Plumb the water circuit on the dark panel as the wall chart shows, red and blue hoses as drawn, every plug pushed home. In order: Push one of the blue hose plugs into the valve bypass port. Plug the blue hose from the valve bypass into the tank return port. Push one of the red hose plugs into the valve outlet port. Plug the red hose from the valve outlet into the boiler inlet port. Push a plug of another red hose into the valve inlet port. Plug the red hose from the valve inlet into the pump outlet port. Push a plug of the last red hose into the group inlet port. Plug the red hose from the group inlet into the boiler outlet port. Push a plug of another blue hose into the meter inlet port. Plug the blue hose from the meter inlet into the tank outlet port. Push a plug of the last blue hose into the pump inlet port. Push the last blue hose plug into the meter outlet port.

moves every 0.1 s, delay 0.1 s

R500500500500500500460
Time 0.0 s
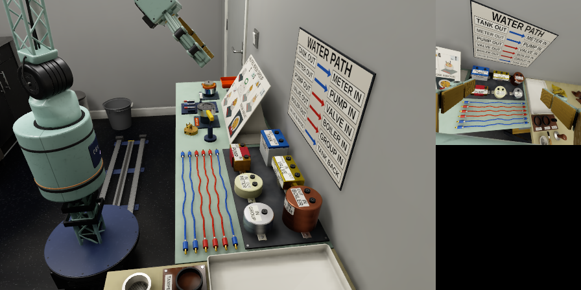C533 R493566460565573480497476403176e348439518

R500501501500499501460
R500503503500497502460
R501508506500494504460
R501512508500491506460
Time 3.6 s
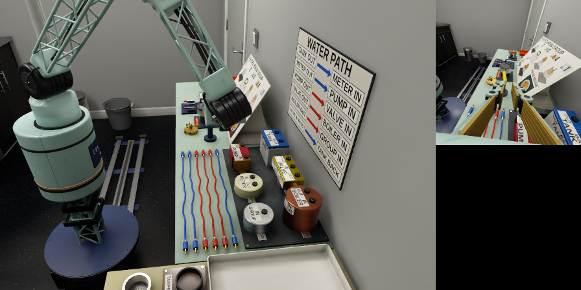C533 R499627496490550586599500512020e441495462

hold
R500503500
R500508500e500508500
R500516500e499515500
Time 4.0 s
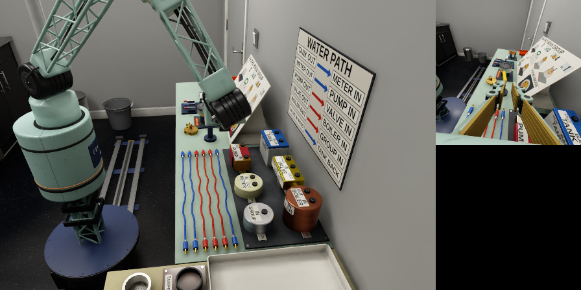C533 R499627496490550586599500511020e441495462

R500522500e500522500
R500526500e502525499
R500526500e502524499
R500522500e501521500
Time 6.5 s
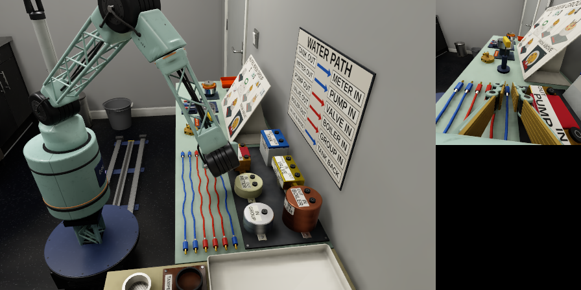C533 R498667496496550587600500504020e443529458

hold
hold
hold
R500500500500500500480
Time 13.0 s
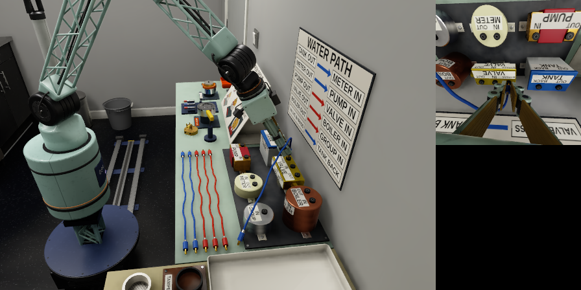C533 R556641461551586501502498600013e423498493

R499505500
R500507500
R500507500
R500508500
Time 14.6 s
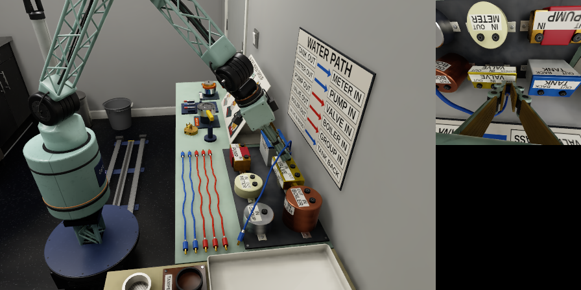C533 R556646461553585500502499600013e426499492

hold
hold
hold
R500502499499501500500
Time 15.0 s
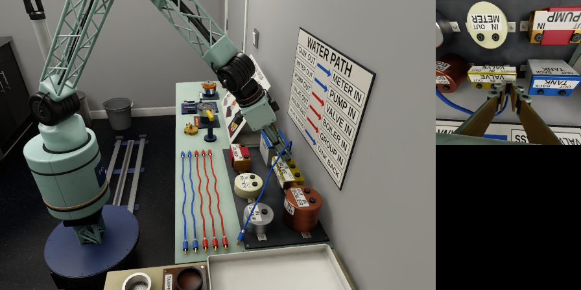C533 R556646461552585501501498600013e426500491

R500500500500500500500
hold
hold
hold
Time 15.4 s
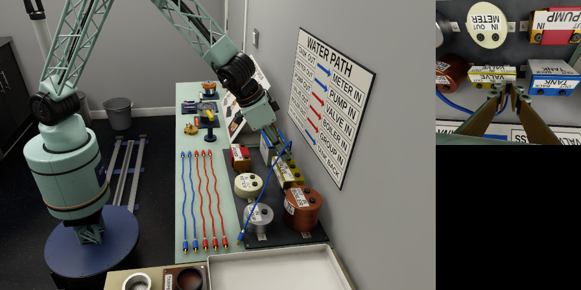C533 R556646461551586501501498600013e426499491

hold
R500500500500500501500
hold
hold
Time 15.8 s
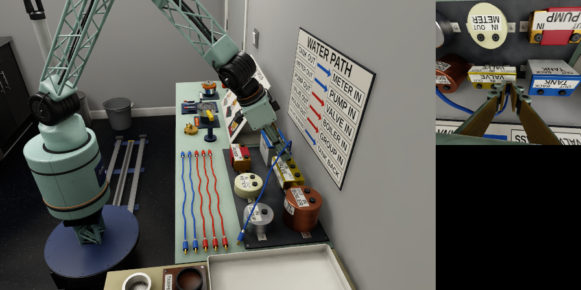C533 R556646461550587500502498600013e426500492

R500500500
R500500500500500500510
R499501500
R499502500500501500500
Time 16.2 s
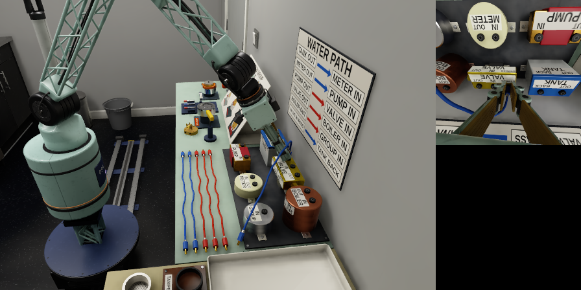C533 R556646461551586501501498600013e426500491

hold
hold
hold
hold
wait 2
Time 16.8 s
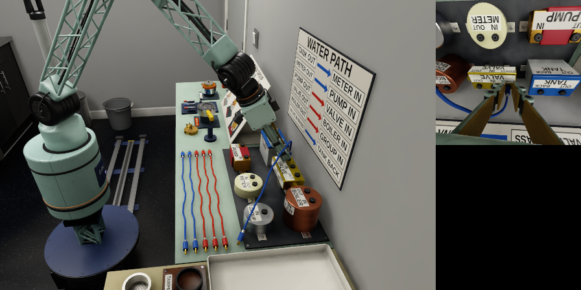C533 R556646461551586500502498600023e426499492

hold
R499502500
R497499500
R495494500
R491487499
R487483498499499501500
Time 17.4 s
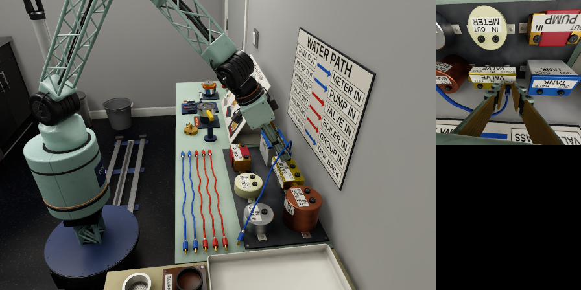C533 R555644461551586501502498600024e425499492

R481482495498496502500
R475486491496494504500
R468490484494491506500
R464496478493488507500
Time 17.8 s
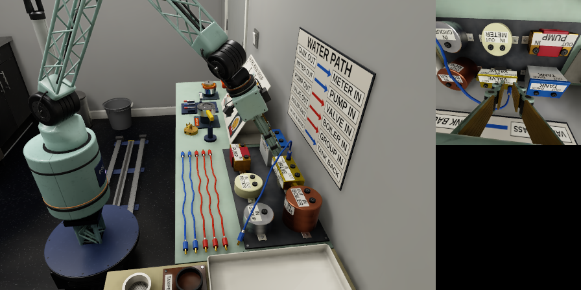C533 R545637458548587500495503600024e417493493

R463500471492486508500
R464502467491486509500
R466504462491486511500
R468505459491486511500
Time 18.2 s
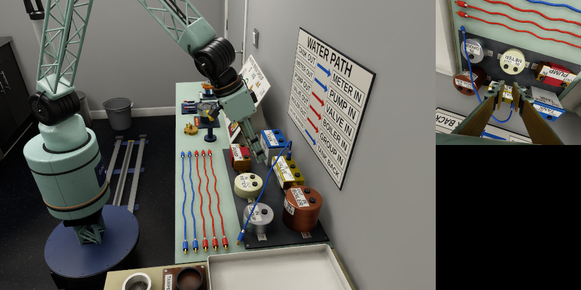C533 R530637446539592498475513596024e410490489

R472505457491486512500
R474505456491486512500
R479507454492486512500
R481508453492486512500
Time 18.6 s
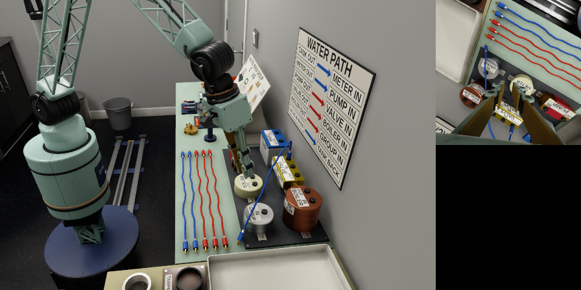C533 R518639428526596494453518586024e410492482

R485508453492486513500
R489509453492486513500
R495510453492487513500
R499513455492487513500
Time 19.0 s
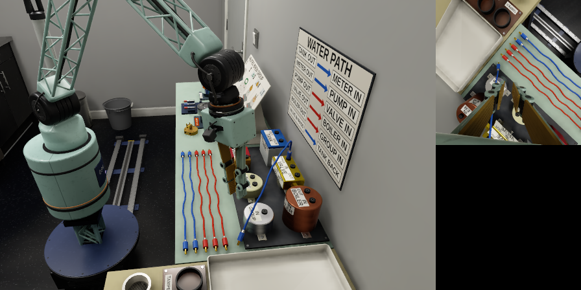C533 R512642408511599490433515572024e415498473

R504516460492487513500
R508518468493487513500
R510519478494488512500
R508519487495490510500
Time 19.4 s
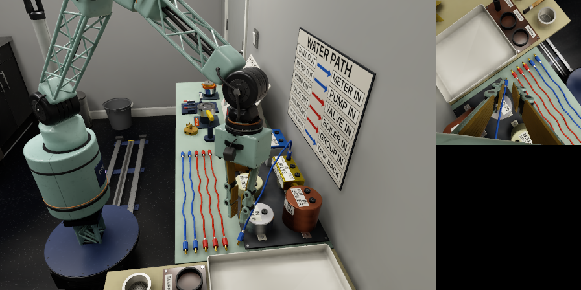C533 R514648393496598483418506557024e427510465

R505515494497493507500
R502510498498496504500
R500505500
hold
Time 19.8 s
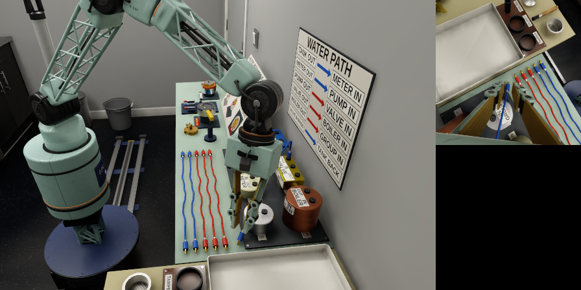C533 R515654390488597480413500549024e435518463

R500500500499500500500
hold
hold
R501506500500501500500
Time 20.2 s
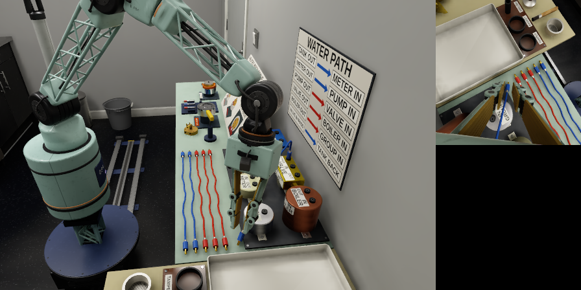C533 R515654390488597479413500549024e435518463

R501512500
R501516500500502500500
R501515500
R501515500
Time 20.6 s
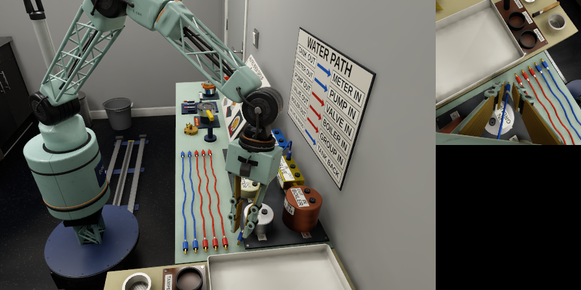C533 R516659390488597479414500551024e437520462

R500513500
R500508500
R500505500
R500503500
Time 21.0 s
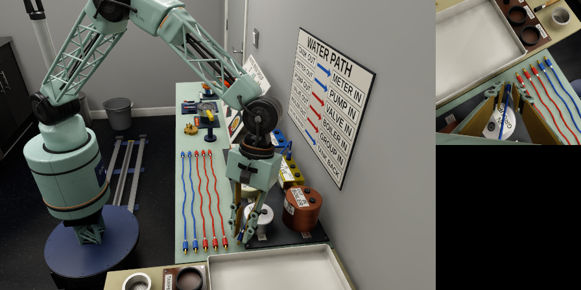C533 R516663390488597479414500551024e439522461

hold
hold
R500500500500500500476
hold
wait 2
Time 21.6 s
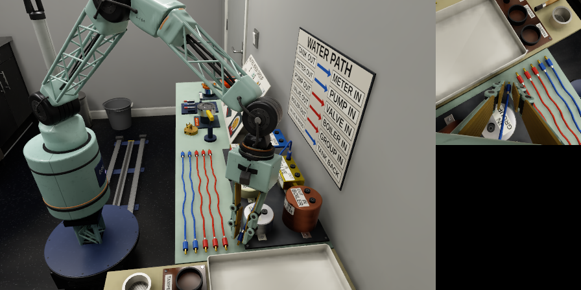C533 R516664390488597479414500551021e439523461

hold
hold
R500499500
R500496500
R500492501
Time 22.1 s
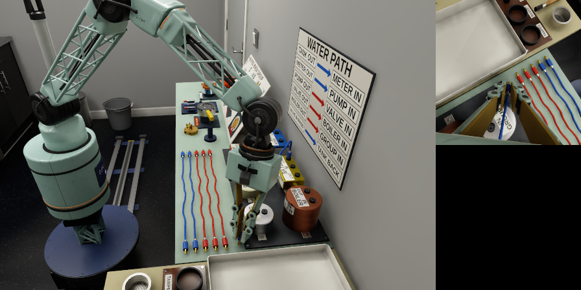C533 R516664390488597479414500551013e439523461

R501486502501501499500
R502480504501501497500
R504473509503502494500
R506468516504503491500
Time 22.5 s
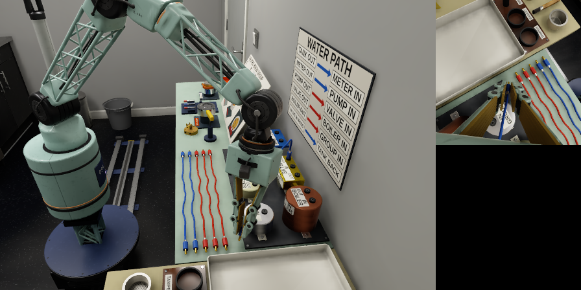C533 R516658391489597480414502552013e436520462

R509466524505504488500
R513467531506504485500
R516469537507504485500
R518472541508505486500
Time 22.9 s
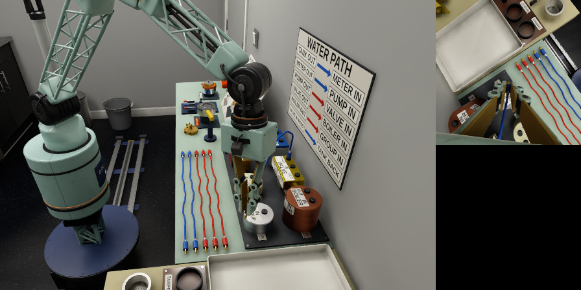C533 R520645401505599485418513557013e426508468

R519477544509505487500
R519481546509504487500
R519484547509504488500
R520485547510504489500
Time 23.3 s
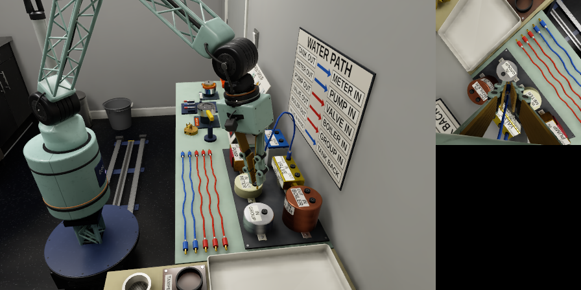C533 R528634419523597493426522564013e417498477

R521488548511504490500
R520490548511504491500
R520492549511504492500
R520493550511503493500
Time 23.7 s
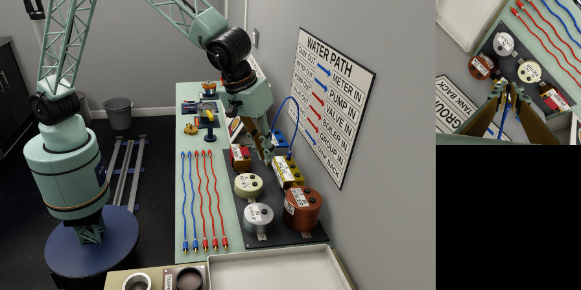C533 R537629439536593503434523572013e413494484

R521495550511503494500
R521496550512503494500
R521498549512503495500
R520499548513503495500
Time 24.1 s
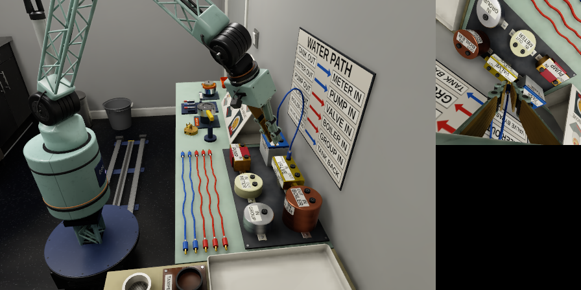C533 R545626460544589513440518578013e414492490

R518504543512503496500
R514508536512503498500
R510511525511503499500
R507512515509503500500
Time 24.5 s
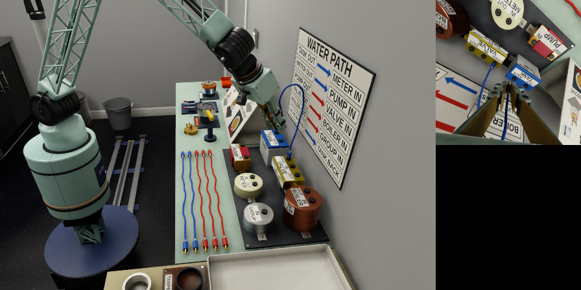C533 R553627479549584524446508584013e417493493

R503512507506502500500
R501510502503501500500
hold
hold
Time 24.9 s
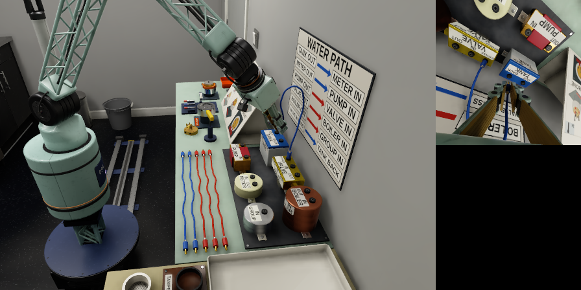C533 R554632483550581529448501586013e421496492

R500501500500500501500
hold
hold
hold
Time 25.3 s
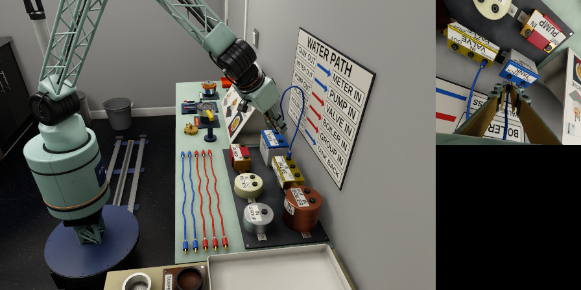C533 R554632483550582530449500586013e421496492

hold
R500502500
R500504500501501500500
R500506500
R500506500
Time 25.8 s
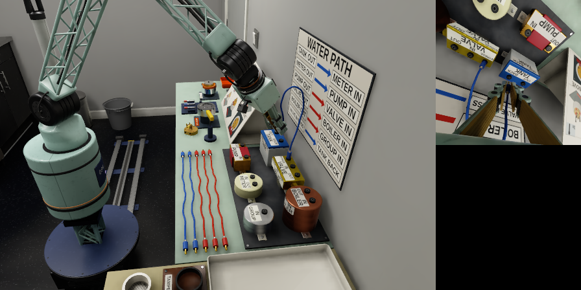C533 R554633483550581530449500586013e421497491

R500506500501501499500
R500506499
R500506499
R500506500
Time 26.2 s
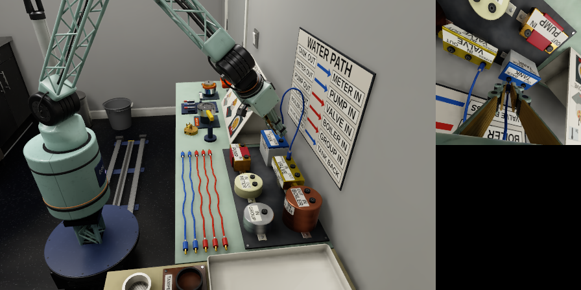C533 R554635482551581530450499587013e422497491

R500506500
R500505500
R500505500
R500506500
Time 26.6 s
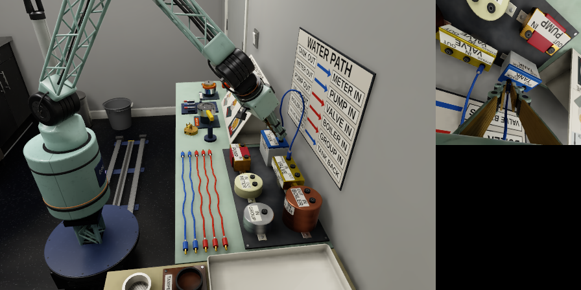C533 R554638482551581530450499587013e424498490

R500507500
R500508500
R500508500
R500509500
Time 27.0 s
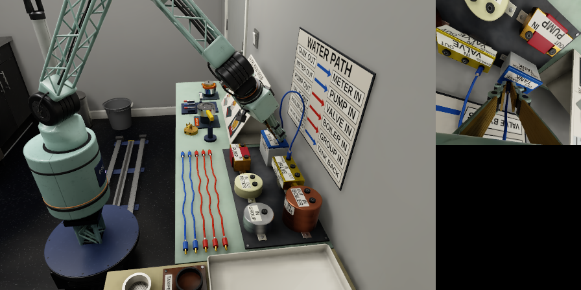C533 R554640482551580530450499587013e424499490

R500511500
R500512500
R500514500
R500513500
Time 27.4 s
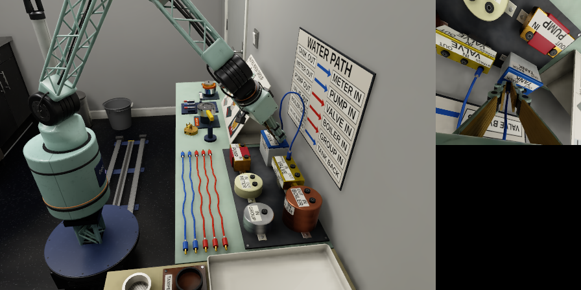C533 R554641482552580531450499587013e425499489

R500516500
R500518500
R500519500
R501501500500500501500
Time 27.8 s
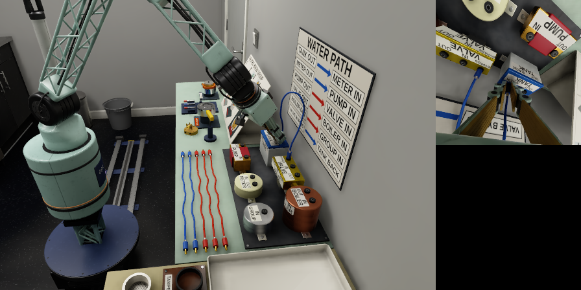C533 R554642482553579531450500587013e425500489

R501501500500500501500
hold
hold
hold
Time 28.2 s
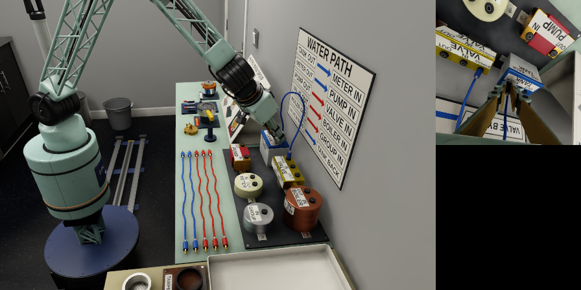C533 R554642482551581530450499587013e425500489

hold
hold
R500500500
hold
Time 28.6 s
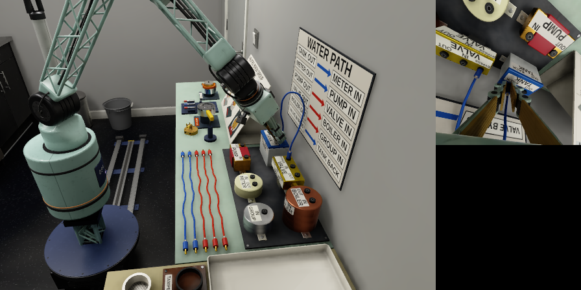C533 R554642482551581530450499587013e425500489

R500500500500500501500
hold
hold
R500500500500500499510
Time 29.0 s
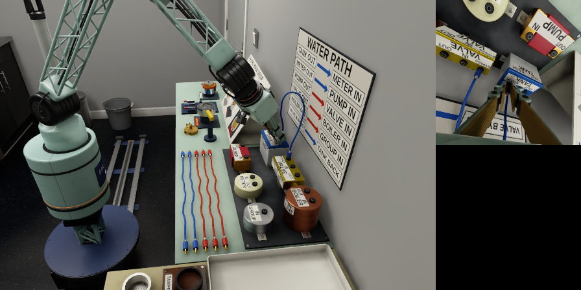C533 R554642482551580531450499586013e425500489

R501501500499500502507
hold
R501502500500500502500
R500502500
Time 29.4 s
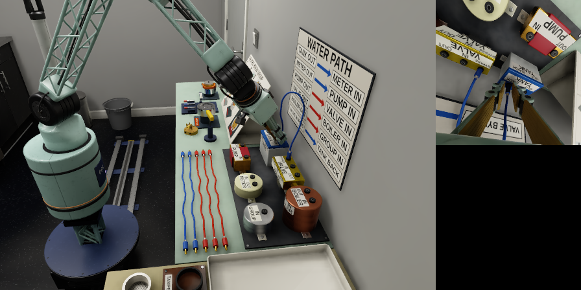C533 R554642482552580530450500587022e425500489

hold
hold
hold
hold
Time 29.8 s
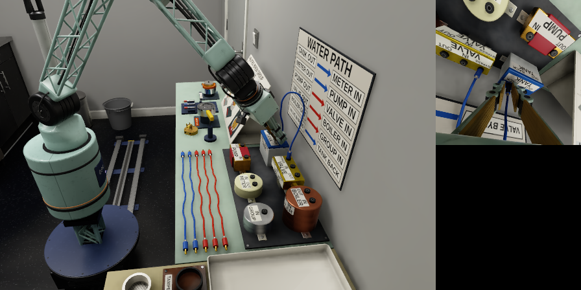C533 R555642482551580530450499587020e425500489

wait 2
R498500500
R496496499
R493490496
R491485493499500500500
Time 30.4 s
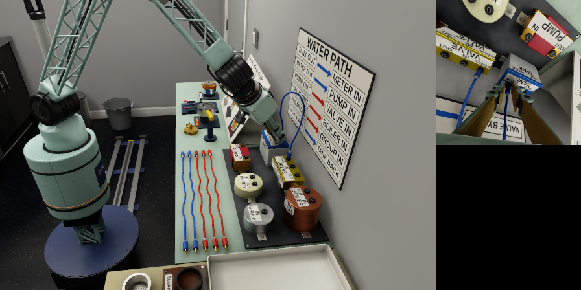C533 R553641482551580530450499587020e425499489

R488485490497500500500
R486487488495500501500
R486492484491499502500
R486496480487498502500
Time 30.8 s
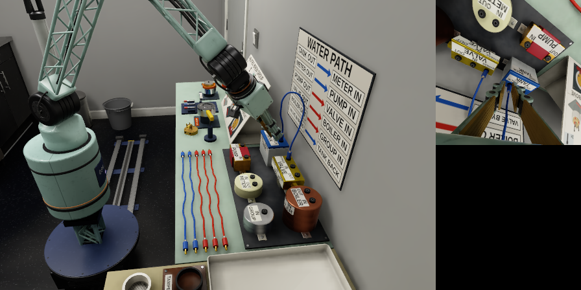C533 R548635477551582526450504587020e418495490

R486500476484498502500
R486503474482498502500
R486503471481497502500
R485505469480496502500
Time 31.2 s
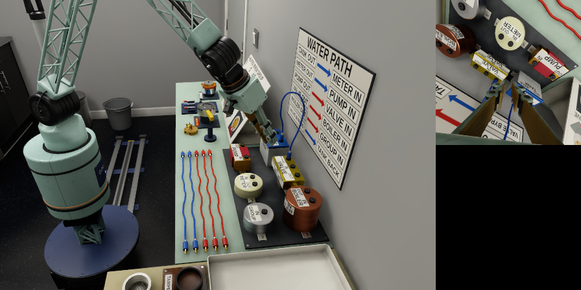C533 R542635467549587509447522582020e413491493

R484505467481495502500
R484504467481494503500
R483505465482494504500
R483506464483493504500
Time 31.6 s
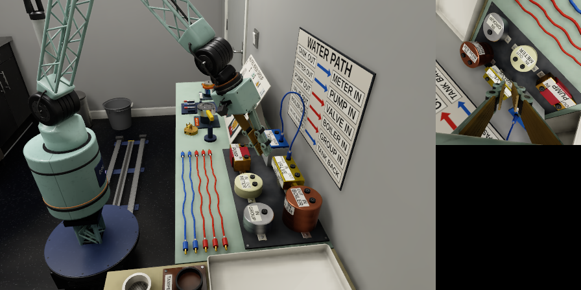C533 R535637453547588490439540568020e410489495

R481508463483493505500
R481508463484493506500
R482507464485492507500
R482508463485492509500
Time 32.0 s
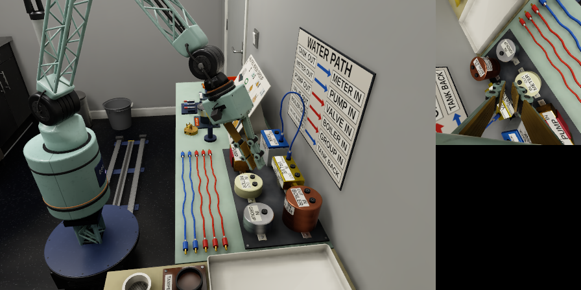C533 R528639438543587476429549551020e409489493

R482508463485493510500
R482508464485494511500
R483507466485494512500
R484507468485495512500
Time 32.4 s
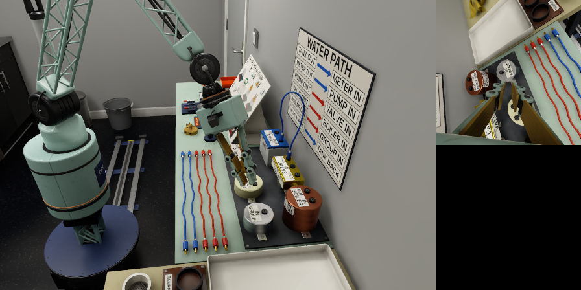C533 R520643423535587464417547532020e410490490

R484507469485496512500
R485507470484496512500
R487507472484496512500
R487507474484497512500
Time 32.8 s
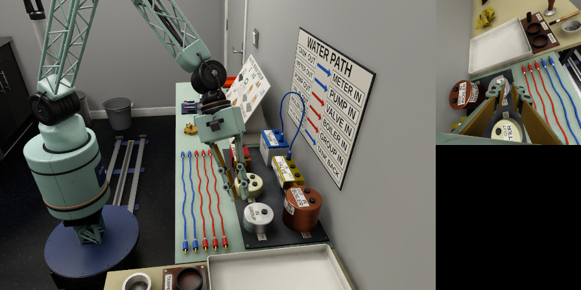C533 R513646410524583449408537516020e415493488

R488508475484497512500
R489507476484497511500
R489507477483497511500
R490509479483497511500
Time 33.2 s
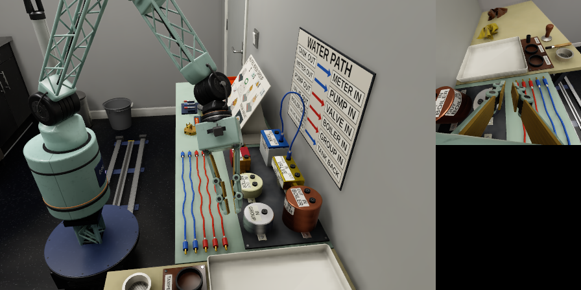C533 R508649399515574434403524505020e422498486

R492511482483496511500
R493513486484495510500
R497514492485495509500
R500513496487496508500
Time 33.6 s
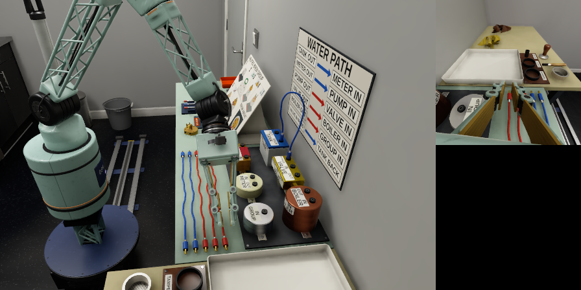C533 R504653392510559420401509494020e431505485

R501511500491497506500
R501508500494497503500
R501504500496498501500
hold
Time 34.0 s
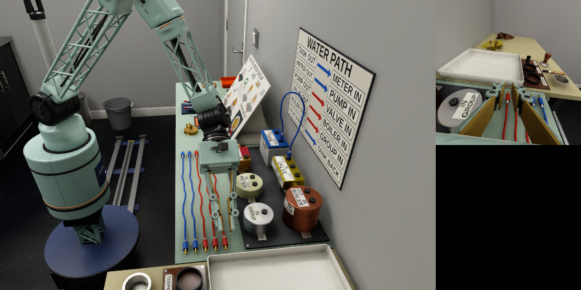C533 R505657392511550414401501488020e439512485

hold
hold
R499506500501500501500
R498512500
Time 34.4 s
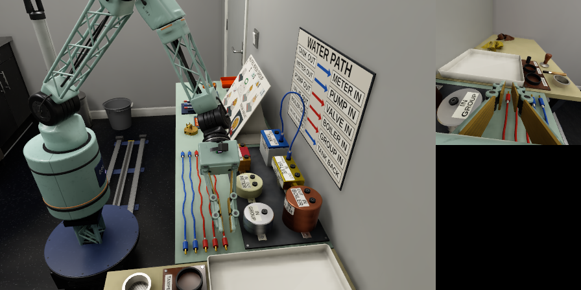C533 R505658392511550414401501488020e440513485

R498516500
R499516500
R499514500
R499512500
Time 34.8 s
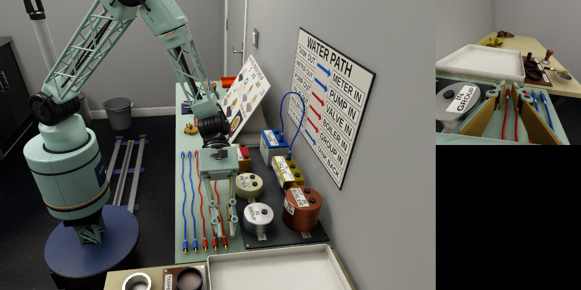C533 R504664392510550414401500488020e443516484

R500509500
R500507500
R500503500
hold
